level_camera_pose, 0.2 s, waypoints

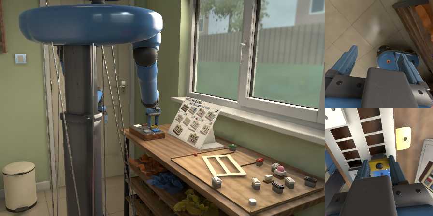R -57 471 1840, 0 100 0, 86 0 50, 44. L -449 472 1884, 0 100 0, 94 0 -35, 94. Base. Camera 548, 0 18 98, 100 -2 0
R486618710500600500586500550044 L388618721500600500594500465094 B500500500

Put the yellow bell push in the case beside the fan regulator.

R486619709501600500586499551034
